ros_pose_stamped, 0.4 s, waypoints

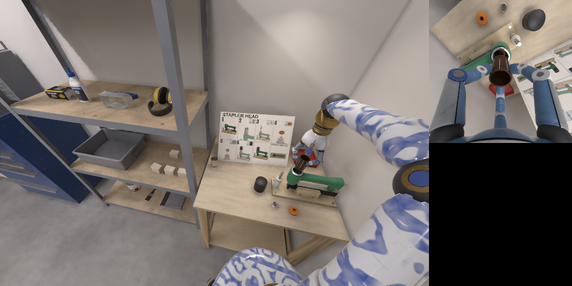R 557 -50 245, 1 0 -100, 80 60 1, 34, tips 0 -25 146, 22 12 146, -22 12 146. Head 18 42. Camera 19 177 732, 71 23 -67, 31 -95 0
pose: {position: {x: 0.5570, y: -0.0502, z: 0.2448}, orientation: {x: 0.449, y: 0.894, z: 0.001, w: 0.007}}
gripper: {position: 0.0338}
thumb: {thumb_x: 0.0000, thumb_y: -0.0246, thumb_z: 0.1457}
index: {index_x: 0.0215, index_y: 0.0125, index_z: 0.1458}
middle: {middle_x: -0.0221, middle_y: 0.0122, middle_z: 0.1457}
head: {pan: 0.316, tilt: 0.733}

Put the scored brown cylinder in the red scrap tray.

pose: {position: {x: 0.6640, y: -0.1005, z: 0.2422}, orientation: {x: 0.284, y: 0.950, z: -0.007, w: 0.127}}
gripper: {position: 0.0188}
thumb: {thumb_x: 0.0000, thumb_y: -0.0101, thumb_z: 0.1396}
index: {index_x: 0.0022, index_y: 0.0014, index_z: 0.1358}
middle: {middle_x: -0.0032, middle_y: 0.0022, middle_z: 0.1363}
